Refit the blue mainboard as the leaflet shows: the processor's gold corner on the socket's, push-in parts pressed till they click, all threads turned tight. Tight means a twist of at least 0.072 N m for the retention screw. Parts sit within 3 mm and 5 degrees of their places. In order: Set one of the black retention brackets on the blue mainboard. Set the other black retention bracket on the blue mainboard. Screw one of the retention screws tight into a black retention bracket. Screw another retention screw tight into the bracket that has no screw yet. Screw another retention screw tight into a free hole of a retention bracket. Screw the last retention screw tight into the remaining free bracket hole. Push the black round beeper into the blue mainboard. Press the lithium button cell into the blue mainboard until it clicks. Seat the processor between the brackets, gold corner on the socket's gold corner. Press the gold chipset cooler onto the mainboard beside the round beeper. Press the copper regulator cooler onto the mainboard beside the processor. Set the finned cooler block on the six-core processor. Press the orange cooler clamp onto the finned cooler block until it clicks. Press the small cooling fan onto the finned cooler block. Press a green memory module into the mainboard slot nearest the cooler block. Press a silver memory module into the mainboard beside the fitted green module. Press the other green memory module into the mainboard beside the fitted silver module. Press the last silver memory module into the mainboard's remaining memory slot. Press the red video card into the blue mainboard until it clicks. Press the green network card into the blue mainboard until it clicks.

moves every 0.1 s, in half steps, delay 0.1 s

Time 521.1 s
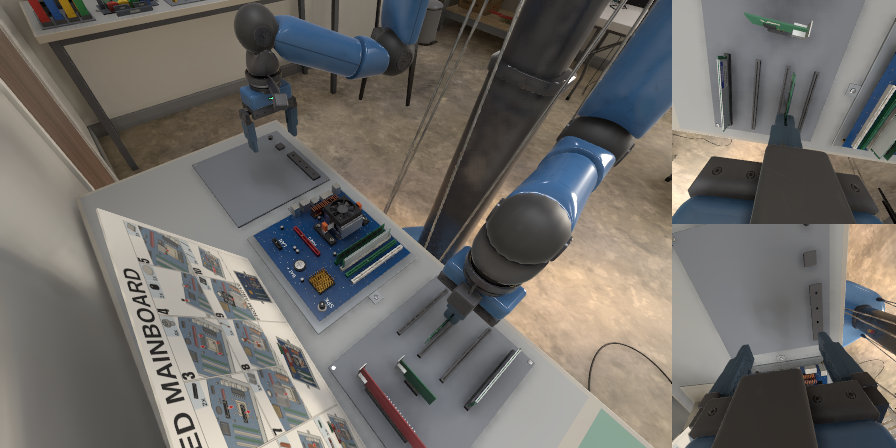C552 R472612400500600500579500562094e540575436 L554622303500600499438501578002e614575355

L436500574
L435500575
L435502575500500504500
L436502574
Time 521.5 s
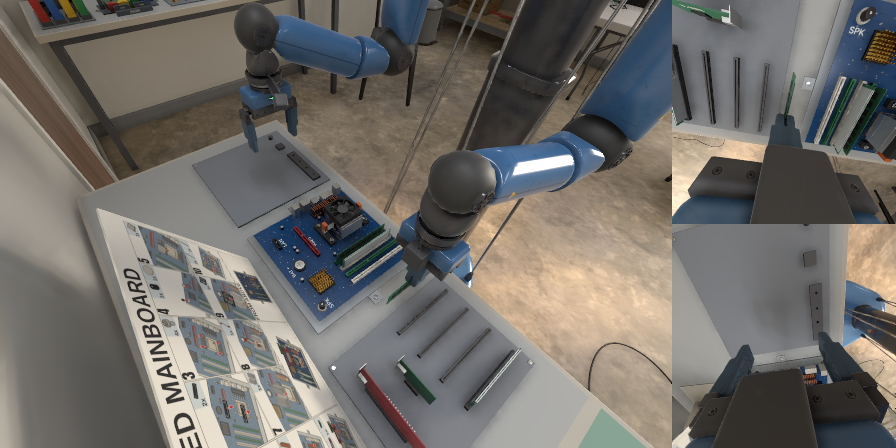C552 R472612400500600500579500562094e540575436 L540622320499600498438501578002e612575354

L441502570
L454506555501500502500
L467514539
L482520519
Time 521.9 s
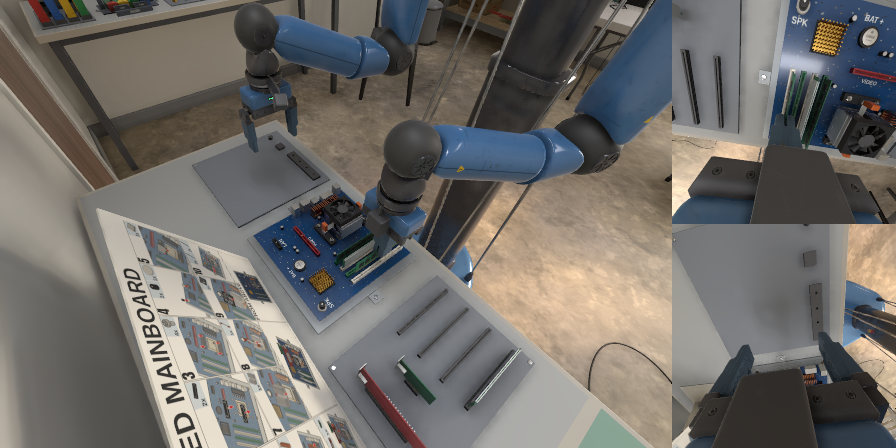C552 R471612400500600500579500562094e540575436 L529623334497600497438501578002e607575353

L493520505
L500518500
L502516499
hold
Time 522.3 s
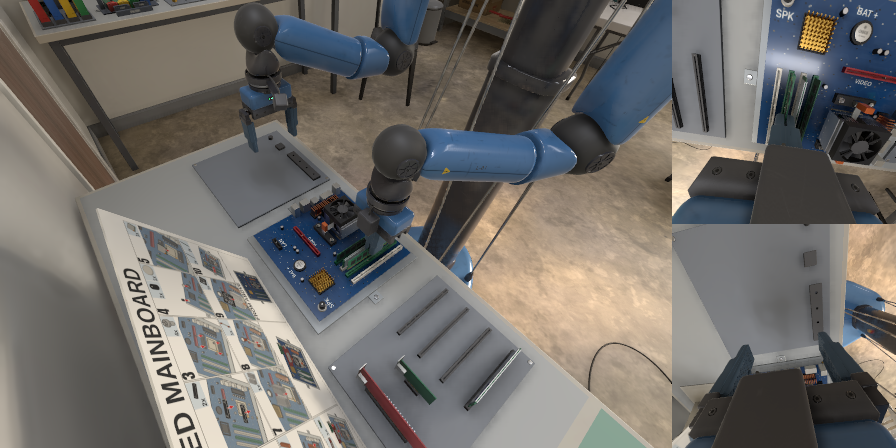C552 R472612400500600500579500562094e540575436 L527627335497600498438500578002e607575353

hold
hold
hold
hold
L501506502
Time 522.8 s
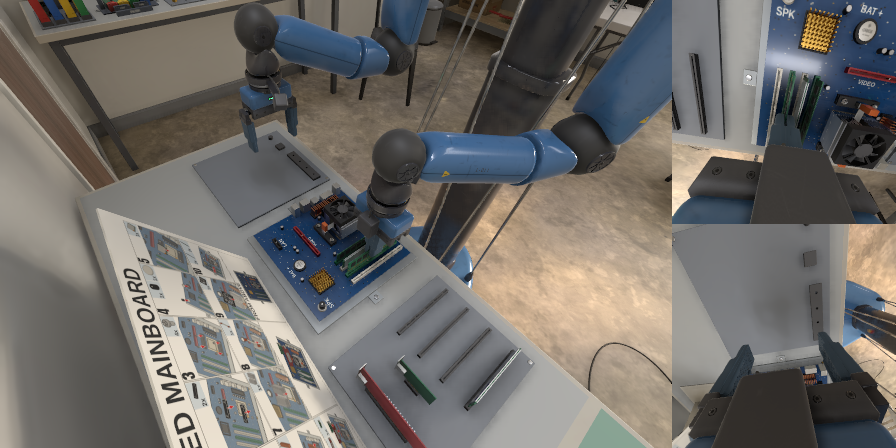C552 R472612400500600500579500562094e540575436 L527628335497600497438500578002e607575353

L501510502
L500512500
L500510500
L503504503
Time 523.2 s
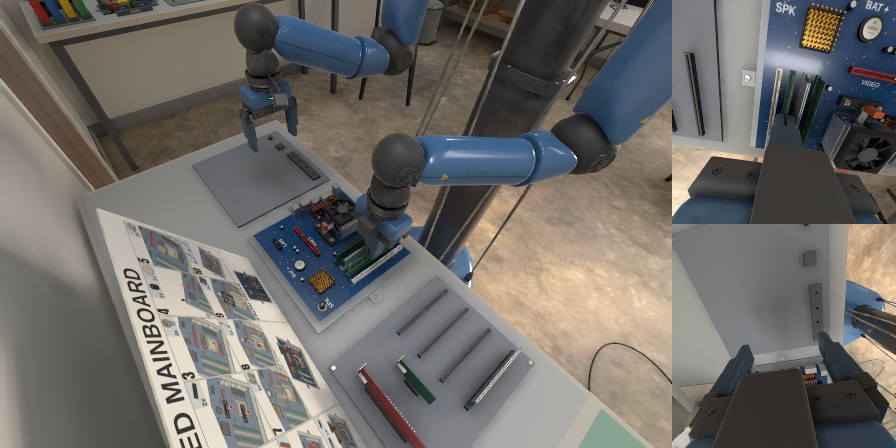C552 R472612400500600500579500562094e540575436 L527631335497600497438500578002e607575353

hold
L503500503501500497500
L501502502503500497500
L500504500505500496500
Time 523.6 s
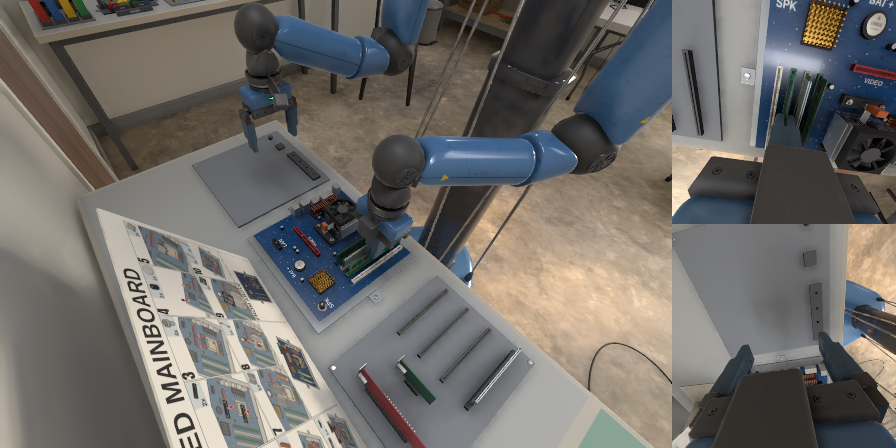C552 R472612400500600500579500562094e540575436 L528631336498600498438500578002e608575353

L500504500
L500510500501500497500
L502516499
L502524499
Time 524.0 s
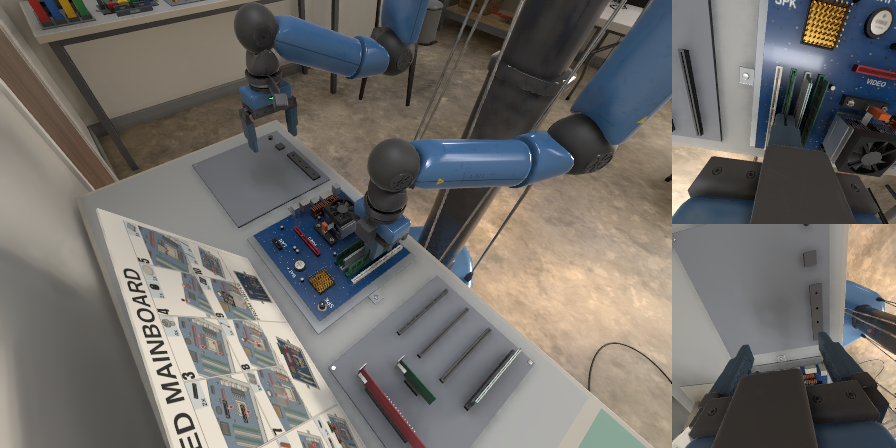C552 R472611400500600500579501562094e540575436 L527632336500600500438500578002e606575353

L502532499
L503538497
L504540498
hold
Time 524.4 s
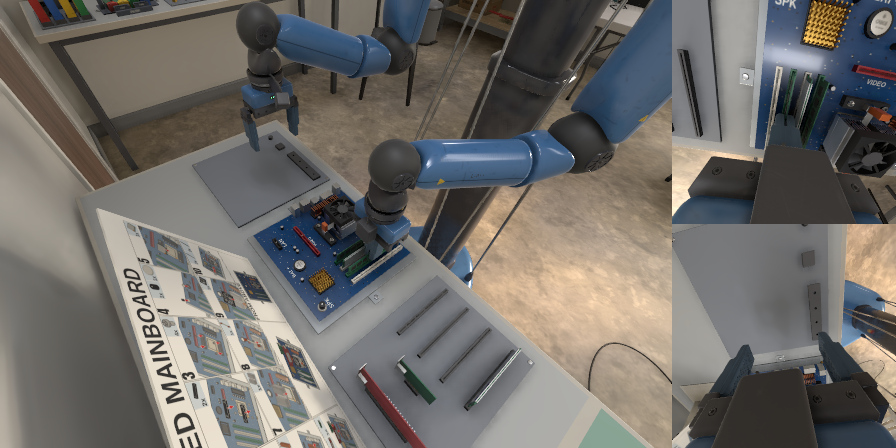C552 R472611401499600499579501562094e540575436 L527632335499600500438500578002e605575352

L504542498
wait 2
L502526499
L502514499
L500504500
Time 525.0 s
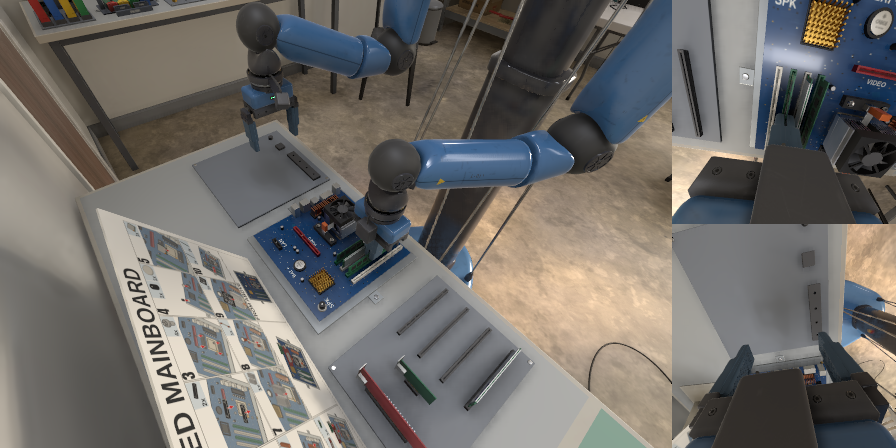C552 R472612401500600500579501562094e540575436 L527632335500600500438500578002e606575353

L500498500
L499496498
hold
hold
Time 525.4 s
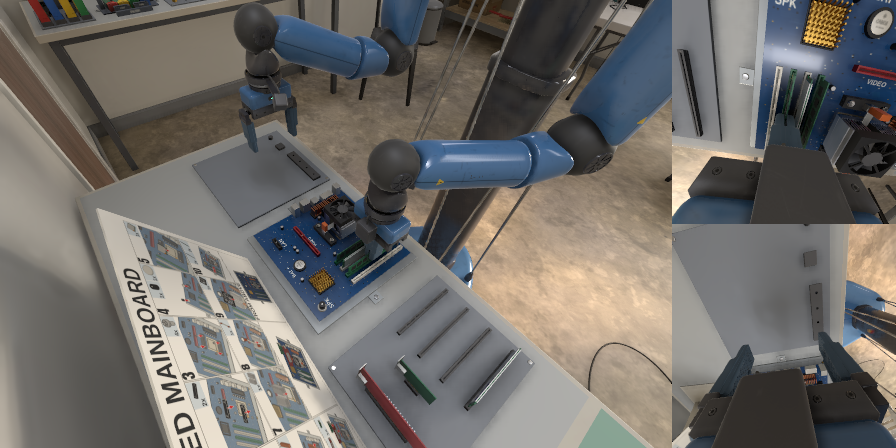C552 R472611400500600500579501562094e540575436 L527632335500600500438500578002e606575353

hold
L500500500
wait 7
L500500500500500500510
L500500500500500500507
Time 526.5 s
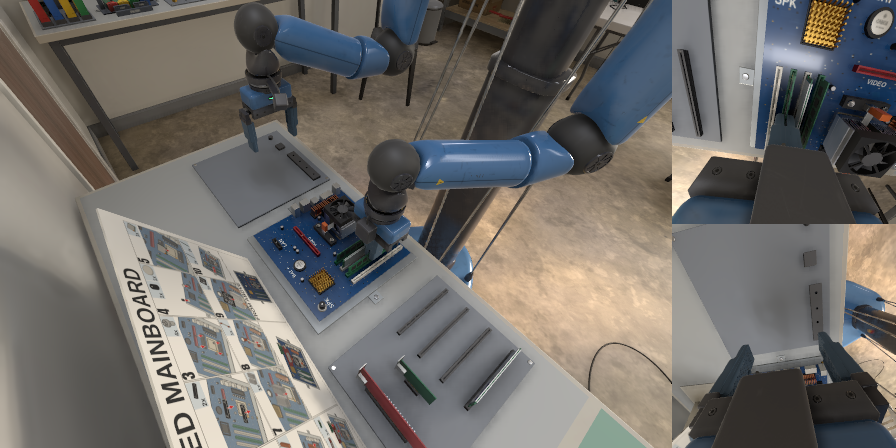C552 R472611400500600500579500562094e540575436 L527632335500600500438500578002e606575353

hold
hold
hold
L500490500
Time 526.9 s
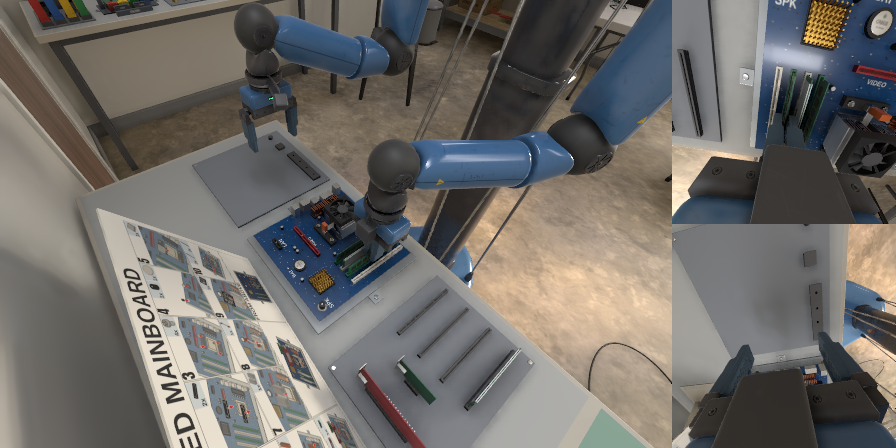C552 R472612400500600500579500562094e540575436 L527632335500600500438500578008e606575353

L500474500
L505466491
L515466480500500500508
L533476461
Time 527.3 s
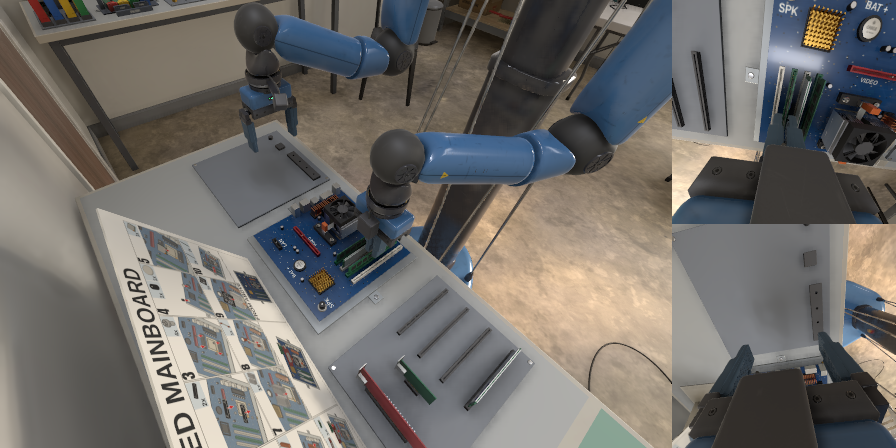C552 R472612400500600500579500562094e540575436 L529625333500600500438500578008e606575353

L551488442
L561498429
L565500423
L566500421
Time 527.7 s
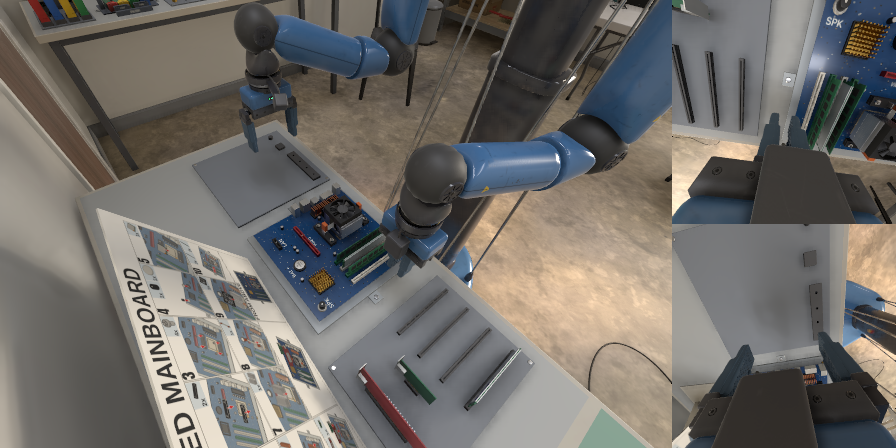C552 R472612400500600500579500562094e540575436 L541624319499600500438499578016e612575354

L566500421
L566500421
L566500421
L566502421
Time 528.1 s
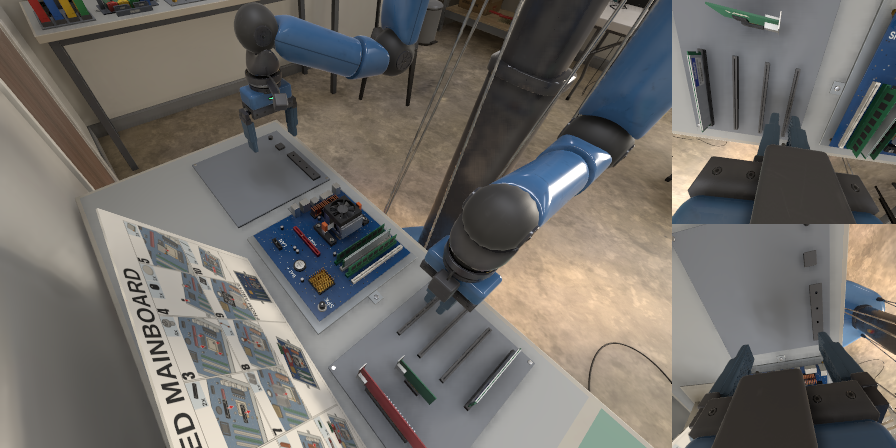C552 R472612400500600500579500562094e540575436 L554624303499600500438499578016e614575355

L567502420499498498500
L564500422
L561500425
L548508441
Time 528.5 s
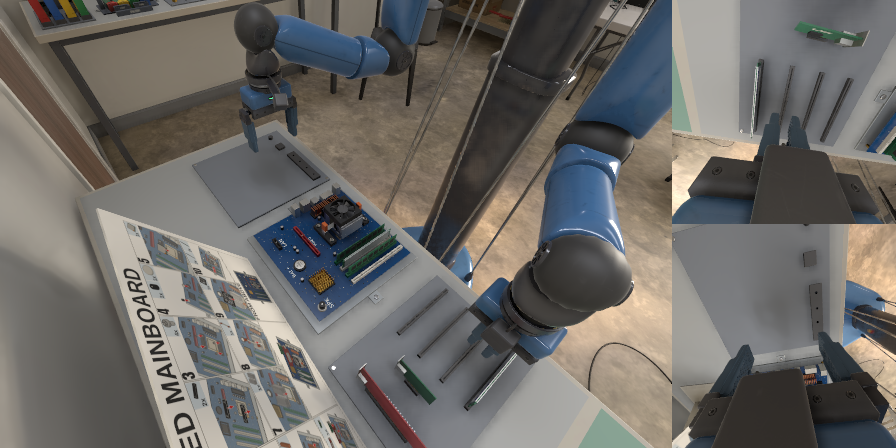C552 R472612400500600500579500562094e540575436 L569624284500600501437499578016e611575352

L532520459
L517526479
L506522493
L502514499
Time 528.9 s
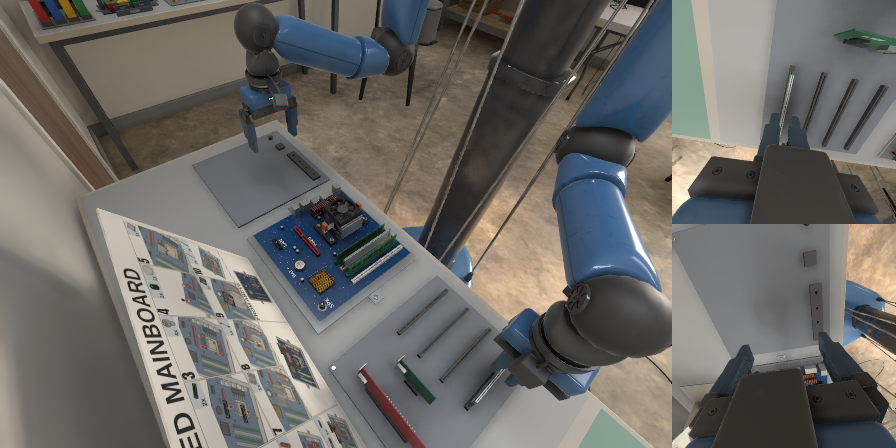C552 R472612400500600500579500562094e540575436 L574629279500600500437500578016e611575350

L500506500
hold
hold
hold
L497514499
